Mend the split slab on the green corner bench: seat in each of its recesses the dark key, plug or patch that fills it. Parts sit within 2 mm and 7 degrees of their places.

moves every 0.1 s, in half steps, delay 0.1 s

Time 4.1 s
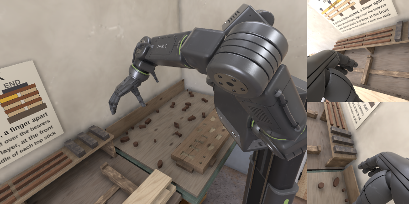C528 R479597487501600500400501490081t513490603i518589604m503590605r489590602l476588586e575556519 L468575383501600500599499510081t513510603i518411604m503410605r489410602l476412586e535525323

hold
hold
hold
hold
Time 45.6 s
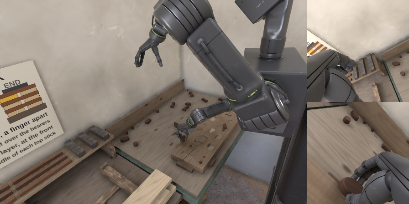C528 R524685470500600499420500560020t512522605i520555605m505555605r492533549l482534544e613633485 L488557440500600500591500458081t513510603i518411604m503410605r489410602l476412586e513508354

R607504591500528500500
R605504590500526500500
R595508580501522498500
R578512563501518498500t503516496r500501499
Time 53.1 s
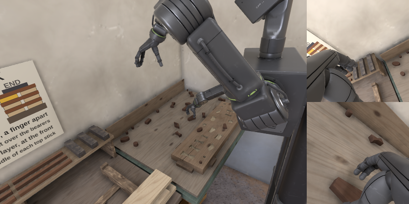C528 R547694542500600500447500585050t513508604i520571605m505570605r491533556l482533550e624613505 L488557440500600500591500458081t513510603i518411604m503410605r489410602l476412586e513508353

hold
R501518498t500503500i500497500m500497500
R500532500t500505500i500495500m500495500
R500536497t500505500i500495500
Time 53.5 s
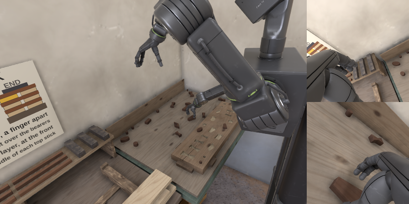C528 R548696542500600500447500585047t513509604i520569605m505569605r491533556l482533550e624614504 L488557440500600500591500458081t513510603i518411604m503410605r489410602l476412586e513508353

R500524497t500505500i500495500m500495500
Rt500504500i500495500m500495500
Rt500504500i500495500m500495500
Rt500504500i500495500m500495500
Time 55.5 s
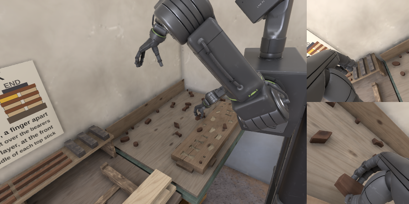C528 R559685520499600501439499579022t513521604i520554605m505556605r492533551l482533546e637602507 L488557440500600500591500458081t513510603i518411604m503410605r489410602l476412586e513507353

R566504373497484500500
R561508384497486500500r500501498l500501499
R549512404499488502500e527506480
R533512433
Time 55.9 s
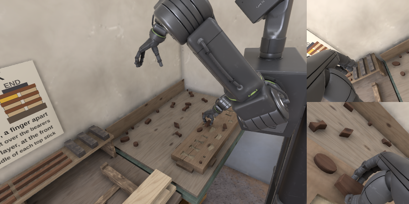C528 R568686501499600500433500574022t513521604i520554605m505556605r492533549l482533544e644599504 L488558440500600500591500458081t513510603i518411604m503410605r489410602l476412586e513508354

hold
R506502485
R503500495498498499500t502515496r500501499l500501499
hold
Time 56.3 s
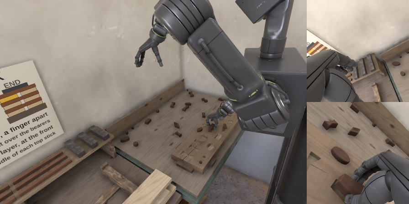C528 R572687493498600499431499572022t513521604i520554605m505556605r492534548l482534544e646600502 L488558440500600500591500458081t513510603i518411604m503410605r489410602l476412586e513508354

R501498498
hold
R500498497
R501504496500502500500
R500512493501504498500
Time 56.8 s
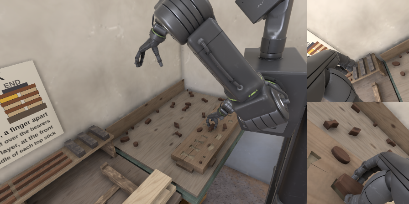C528 R573687493499600499430500571022t513520604i520554605m505556605r492535547l482535543e646600502 L488558440500600500591500458081t513510603i518411604m503410605r489410602l476412586e513508354

R501514496
R500512500
R500512500502500501500
R501512498
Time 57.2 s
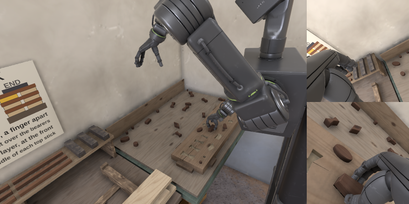C528 R572690493499600499431500573022t513520604i520554605m505556605r492535547l482535543e646602500 L488558440500600500591500458081t513510603i518411604m503410605r489410602l476412586e513508354

hold
R501506498
hold
R501504498
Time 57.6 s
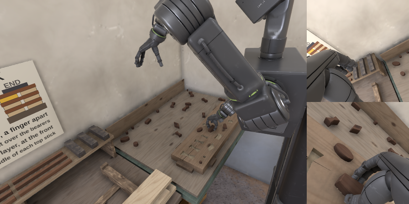C528 R572691493499600500431499572022t513521604i520554605m505556605r492535547l482535543e647604499 L488557440500600500591500458081t513510603i518411604m503410605r489410602l476412586e513508354

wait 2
R501500498t500508498i500497499m500497499
Rt499500500i500499500m500499500
R501498498t500499500i500501500m500501500
Rt500499500i500502500m500502500
R502492497t500498500i500503500m500503500
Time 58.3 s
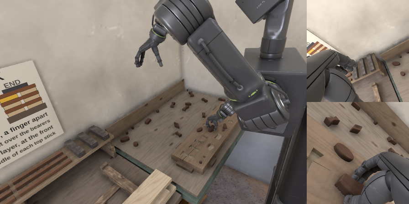C528 R572691493499600500431499573024t513519605i520555605m506556605r492535547l482535543e647604499 L488558440500600500591500458081t513510603i518411604m503410605r489410602l476412586e513508354

R502484497t500498500i500503500m500503500
R501470498t500492500i500510500m500508500r500499503l500500502
R497462505t499490500i500513500m500511500l500499503
R483470524507500505500t499492500m500510500l500499505
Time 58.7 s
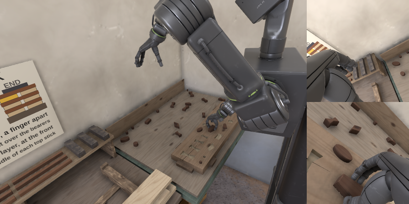C528 R572689493499600500431500572031t513516605i520559605m506561605r492535548l482535543e647602500 L488557440500600500591500458081t513510603i518411604m503410605r489410602l476412586e513508354

R469484544511500508500r500500505
R471496541
R482498522507500505500
Rr500500502l500500501
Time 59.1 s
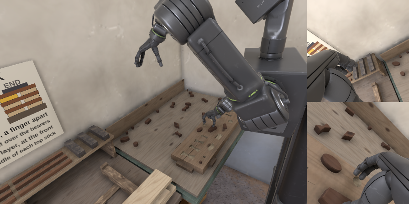C528 R568685499496600504431494572049t513508605i520570605m506570605r492534553l481534548e645600502 L488558440500600500591500458081t513510603i518411604m503410605r489410602l476412586e513508354

hold
Rl501499502
hold
R501502498
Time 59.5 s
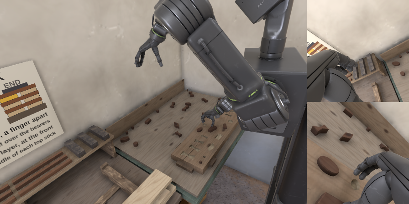C528 R568685500495600505431493572050t512508605i520570605m506570605r492534555l482533550e645601502 L488557440500600500591500458081t513510603i518411604m503410605r489410602l476412586e513508354

R501506498
R502514497
R502522497
R504528498
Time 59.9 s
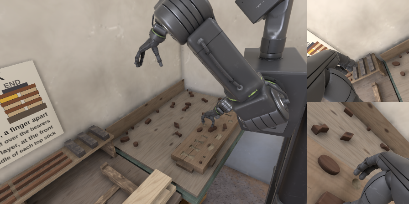C528 R568687500495600505431493572050t512508605i520570605m506570605r492534555l482533550e645602501 L488558440500600500591500458081t513510603i518411604m503410605r489410602l476412586e513508354

R504534498
R506536499
R504532501t503497501
Rt503495501
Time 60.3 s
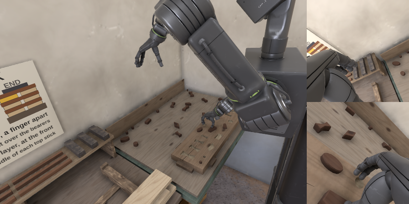C528 R568688499496600504431494572046t511511604i520570605m506570605r492534555l482533550e645603501 L489557439500600500591500458081t513510603i518411604m503410605r489410602l476412586e513508354

hold
Rt504493502
Rt504492502
Rt505492502
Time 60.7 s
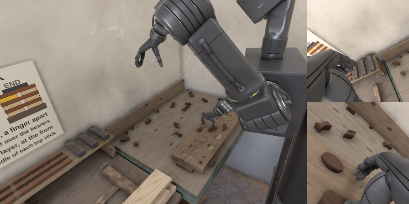C528 R568688499497600503431495572046t511512603i520570605m506570605r492534555l482533550e645603501 L489557439500600500591500458081t513510603i518411604m503410605r489410602l476412586e513508354

R508528499t505491502
R511528495
R513528492t506490502
Rt506487501
R504530501t506485501
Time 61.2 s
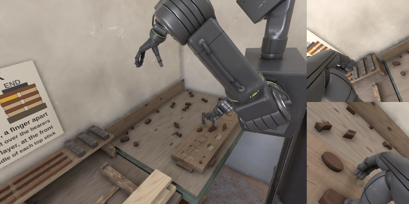C528 R568688499497600503431495572043t511514604i520570605m506570605r492534555l482533550e645603501 L489557439500600500591500458081t513510603i518411604m503410605r489410602l476412586e513508354

R497530508t506482501
R493530513t507481500
R493530513t507482500
R500530507t507484499
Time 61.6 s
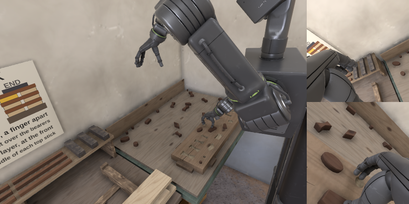C528 R568688499497600503431495572047t512510605i520570605m506570605r492534555l482533550e645603501 L489557439500600500591500458081t513510603i518411604m503410605r489410602l476412586e513508354

R506526499
R510526493t507493500
Rt506494500
Rt506495500
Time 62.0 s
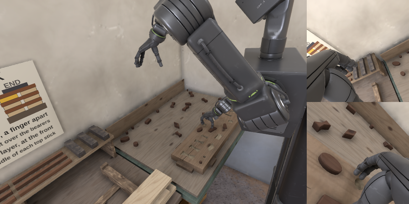C528 R567689501497600503431496572055t513503604i520570605m506570605r492534555l482533550e644604501 L488558440500600500591500458081t513510603i518411604m503410605r489410602l476412586e513508354

Rt506495500
hold
Rt506495500
R498512496505500503500t506495500e500514490
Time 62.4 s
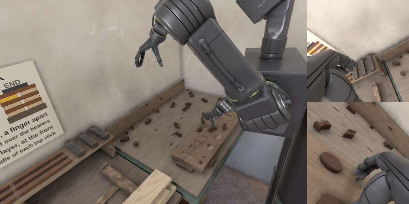C528 R567689500497600503431496572052t513505605i520570605m506570605r492534555l482533550e644604501 L488557439500600500591500458081t513510603i518411604m503410605r489410602l476412586e513508354

R485490494505496503500t506496500e494504501
R454476492504488505500
R418470488504476505500t504498500
R396476487503466502500t497504500
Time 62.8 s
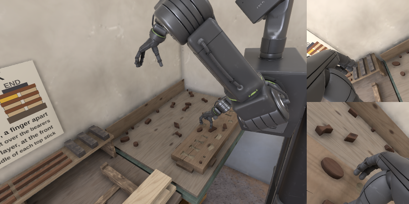C528 R563687500496600503428495569056t518502605i520570605m506570605r492534555l482533550e643604502 L488558440500600500591500458081t513510603i518411604m503410605r489410602l476412586e513508354

R390486488502458501500t495506500
R397494496500456500500
R408498508498456499500t497503500
R418498518498456499500
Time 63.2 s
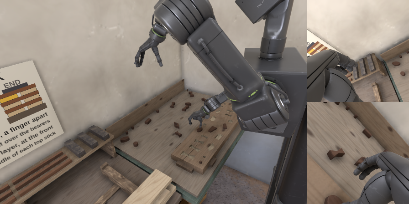C528 R545685498496600503414495550051t514507605i520570605m506570605r492534555l482533550e634609503 L488557440500600500591500458081t513510603i518411604m503410605r489410602l476412586e513508353

R427498529498456499500
R437498536498456499500
R447498543498456499500
R455498546498456499500
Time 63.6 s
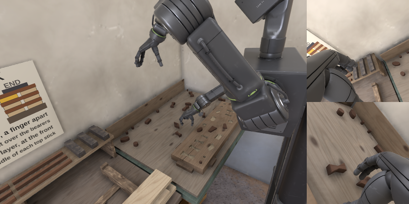C528 R533686504497600501404497526050t513508605i520570605m506570605r492534555l482533550e624609507 L488557440500600500591500458081t513510603i518411604m503410605r489410602l476412586e513507354

R461496548500456497500
R465498549501456498500
R468500548501458498500
R471504551501458498500
